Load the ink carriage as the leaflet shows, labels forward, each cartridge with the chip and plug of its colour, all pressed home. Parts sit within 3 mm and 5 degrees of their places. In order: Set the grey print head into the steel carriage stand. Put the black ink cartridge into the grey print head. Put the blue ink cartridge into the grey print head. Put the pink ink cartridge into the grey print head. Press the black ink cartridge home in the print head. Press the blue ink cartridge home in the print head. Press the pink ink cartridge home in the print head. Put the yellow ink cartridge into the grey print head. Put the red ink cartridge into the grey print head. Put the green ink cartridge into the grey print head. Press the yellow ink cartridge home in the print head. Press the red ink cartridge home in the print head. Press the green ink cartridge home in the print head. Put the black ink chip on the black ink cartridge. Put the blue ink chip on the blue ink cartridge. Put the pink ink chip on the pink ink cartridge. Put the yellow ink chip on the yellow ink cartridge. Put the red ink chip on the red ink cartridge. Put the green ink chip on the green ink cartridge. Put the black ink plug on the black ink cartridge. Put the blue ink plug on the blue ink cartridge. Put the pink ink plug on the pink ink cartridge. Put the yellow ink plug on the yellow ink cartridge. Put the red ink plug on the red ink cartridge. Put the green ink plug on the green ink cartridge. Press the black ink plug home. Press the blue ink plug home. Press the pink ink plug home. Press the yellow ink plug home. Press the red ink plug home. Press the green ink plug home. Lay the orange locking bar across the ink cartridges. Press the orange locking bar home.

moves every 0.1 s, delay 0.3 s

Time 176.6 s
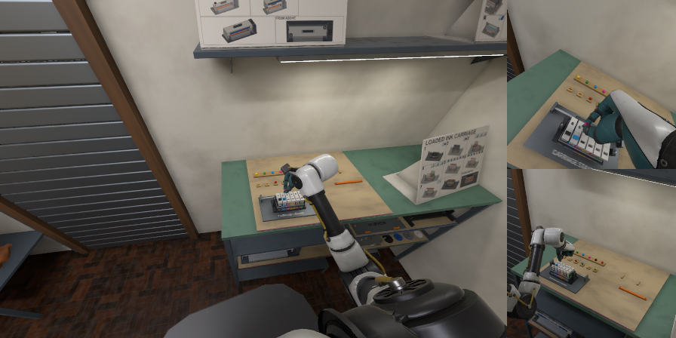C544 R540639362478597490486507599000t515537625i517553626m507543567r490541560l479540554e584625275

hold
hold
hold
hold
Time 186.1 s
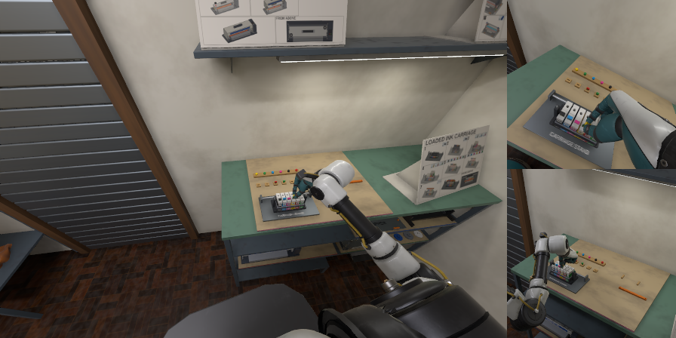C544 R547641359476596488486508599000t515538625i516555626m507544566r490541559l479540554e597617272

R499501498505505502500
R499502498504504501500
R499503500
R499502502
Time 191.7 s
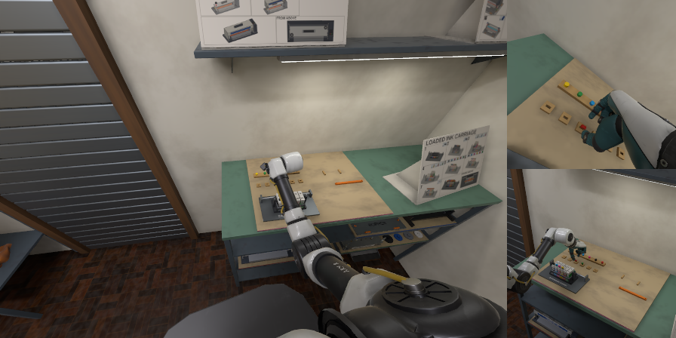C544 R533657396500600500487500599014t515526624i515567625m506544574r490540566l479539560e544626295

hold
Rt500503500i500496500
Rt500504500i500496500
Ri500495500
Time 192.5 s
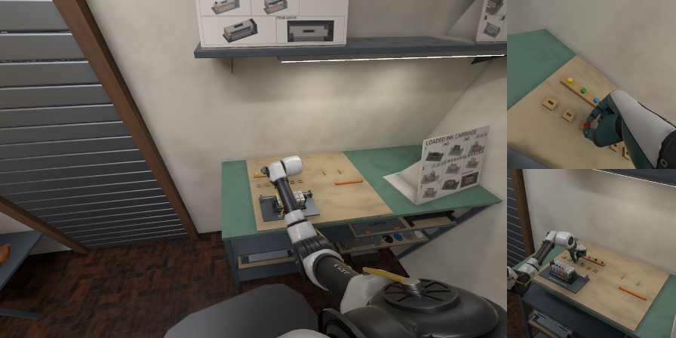C544 R533662396500600500486500599000t515536624i516556626m506544574r490540566l479539560e544627294

R499485498t500505498i500494497m500500497r500500497l500500497
R500470498t501508498i501494498
R504454492499500501500m500500497r500500497l501500497
R509447482498501503500t501507498i501493498m500500497r500500497l501501498
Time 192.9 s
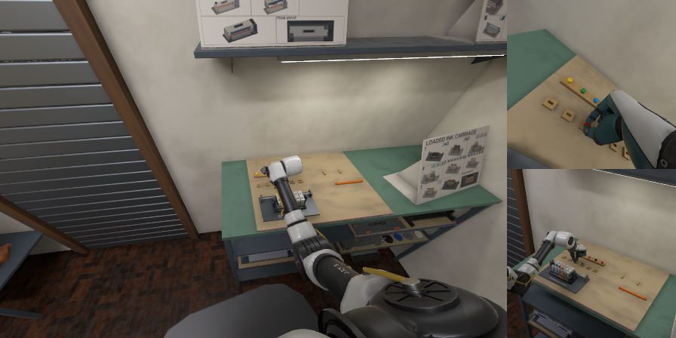C544 R533661396500600500486500599000t515536625i516554626m506544573r490540565l479539559e544627294

R520456465497501507500m500500497l500501498
R529471451495500510500
R530487447494499510500m500500498r500501498l500501498
R527494451494500509500
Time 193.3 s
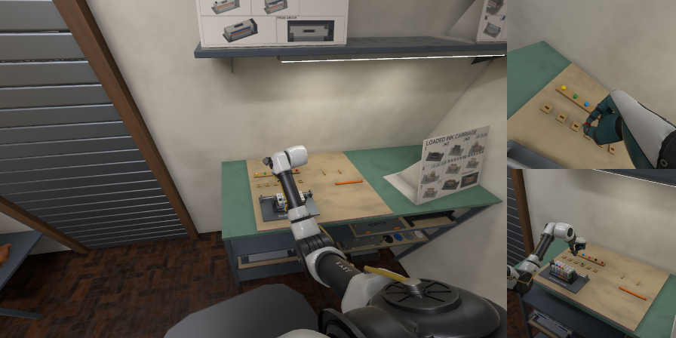C544 R535646393498600499486500599000t515538624i516555626m506544570r490540562l479540556e548626295

R524499455495500509500
R520501461495499508500
R515503467496499507500
R508505479497500505500
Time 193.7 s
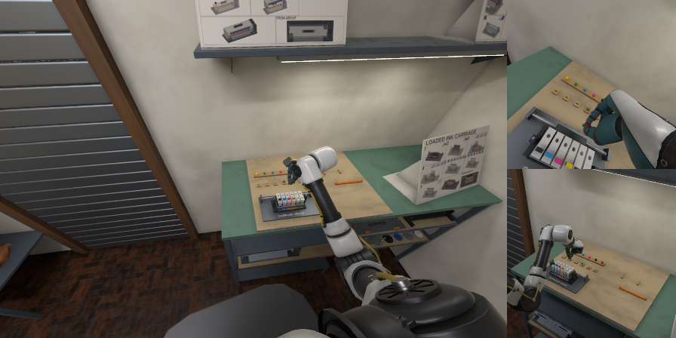C544 R546638371484598493486505599000t515537624i516554626m507544567r490541559l478541553e585623280

R502506491
R499504499
hold
hold
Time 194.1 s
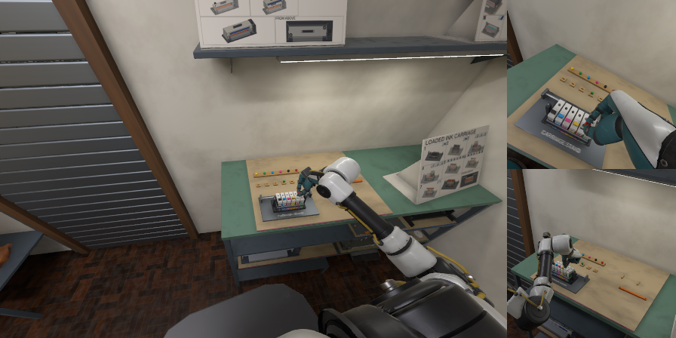C544 R551640360477597489485508599000t515537624i516554626m507544567r490541559l479541553e604609272

R499499500
hold
hold
R499501500501502502500
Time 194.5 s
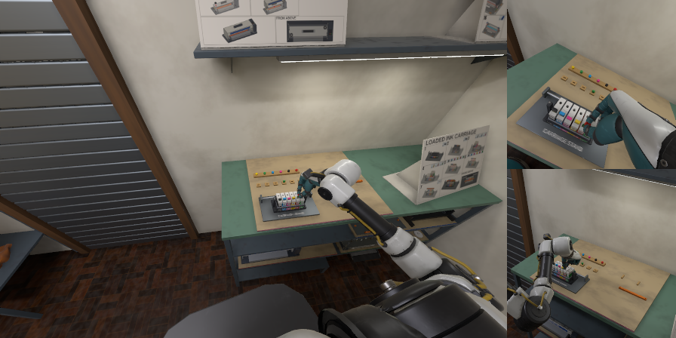C544 R552641360476596488485508599000t515537624i516554626m507544567r490541559l479541553e605609271

R500502499503504503500
R500504498503504503500
R499503499
R498502501
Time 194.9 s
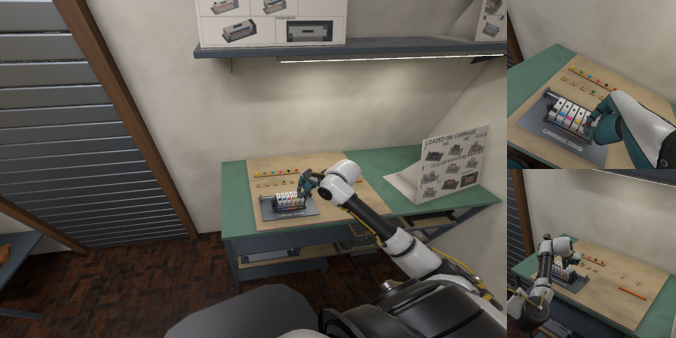C544 R552642360474596490487507599000t515537624i516554626m507544567r490541559l479541553e606608270

R499501503
R499500504
R499500504500500499500
R499501501501500497500
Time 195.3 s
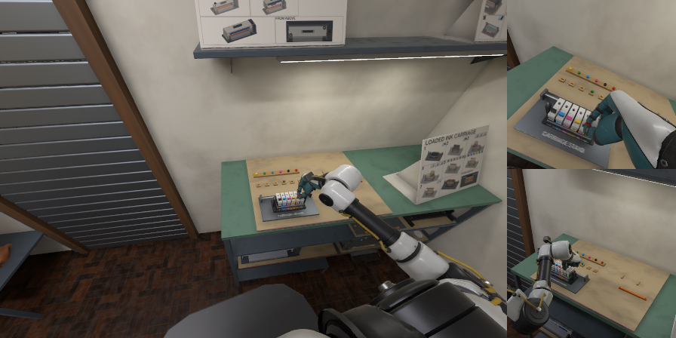C544 R552643360472596493489505599000t515538624i516554626m507544567r490541559l479541553e606608269

R498500498503500494500
R495500496506500488500
R493500495508501483500
R493499496506501487500
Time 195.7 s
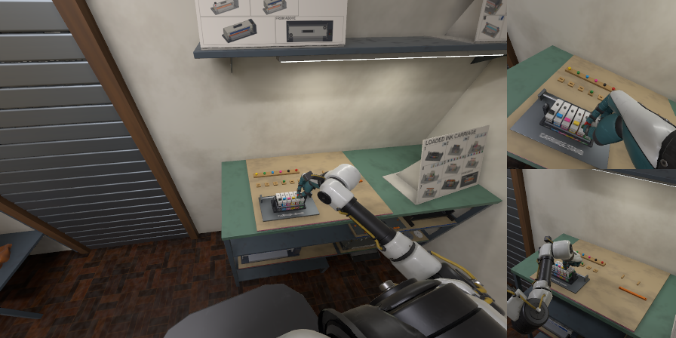C544 R552643361474596493489504599000t516537624i516554626m507544567r490541559l479541553e603612269

hold
hold
hold
hold
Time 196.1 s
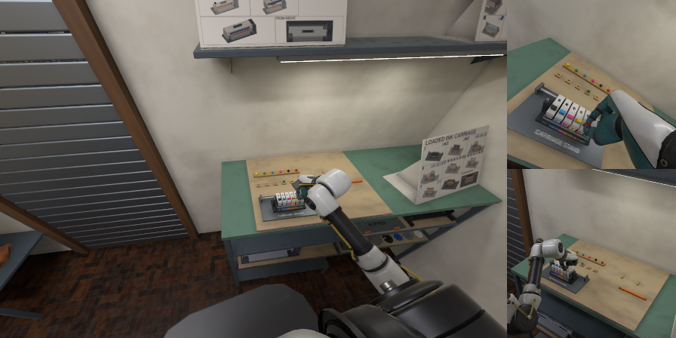C544 R551644360490600501490498600000t516537624i516554626m507544567r490541559l479541553e590624266

R498500499501500498500
R497501498502500496500
R497501498502500496500
R497500499501500497500
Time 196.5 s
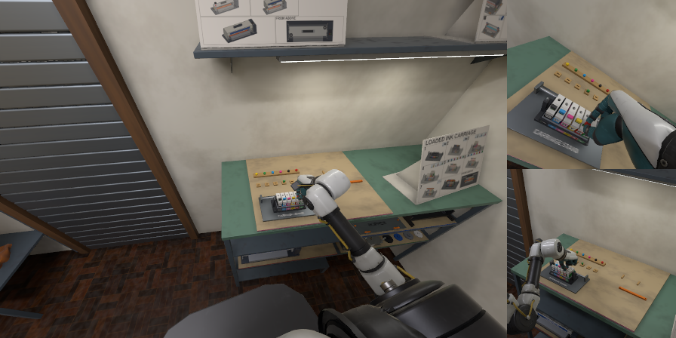C544 R551644360492600502490497600000t516537624i516554626m507544567r490541559l479541553e588625266

hold
hold
hold
hold
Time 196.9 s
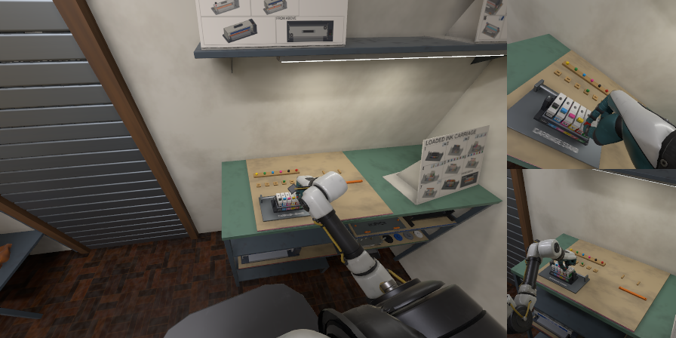C544 R551645360496600504490496599000t516537624i516554626m507544567r490541559l479541553e584628265

Rt500504499i501495499r500501500
Rt500501500i500498500r500501500
Rt500499500i500501500r500499500
Rt500497500i500503500r500499500
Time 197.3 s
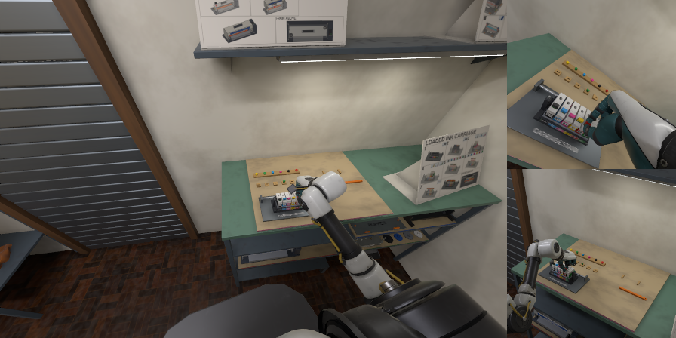C544 R551645360497600504490496599000t516537624i516554626m507544567r490541559l479541553e584628265

Rt500495499i499505499
Rt500489500i499513499m500500502r500500502l500499502
Rt500492500i499510499m500500505r500500504l500500503
Rm500500505r500500504
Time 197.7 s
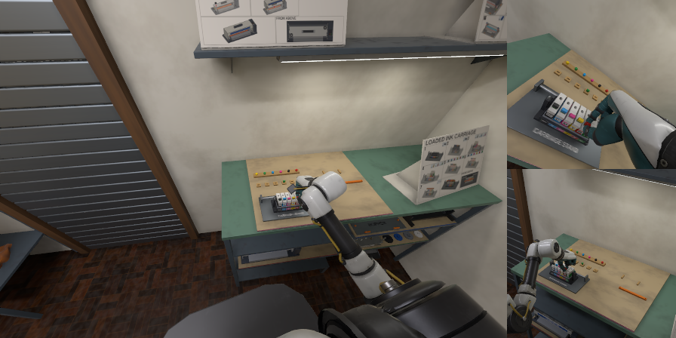C544 R551645360496600504490496599000t515535624i516556626m507544567r490541559l479541553e584628265

Rm500500504r500500504l500500503
hold
Rm500500502r500500502
Rl500499501
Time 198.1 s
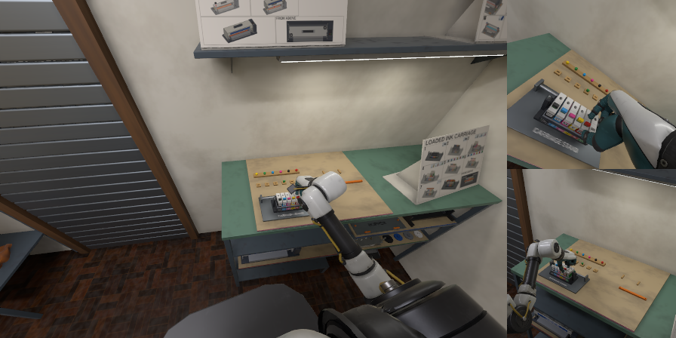C544 R551645360497600504490496599013t515527624i515567625m507544571r490540563l478541556e584628265

Rr500500501
R499497500
R499494500l501500501
R498486505
R496481513
R493485534500499499500
